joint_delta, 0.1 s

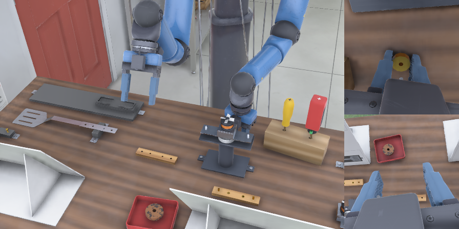R joints 25 22 123 0 -111 -2, 540 -428 320, 51 -24 -82, -39 -92 3, 66. L joints -43 19 74 0 -93 0, 427 -106 15, 0 0 -100, -68 -73 0, 29. Torso joints 804. Base. Camera 1454 -437 1009, -77 8 -64, 15 99 -5

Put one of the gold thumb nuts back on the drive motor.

L500500500500500500490 B500500500
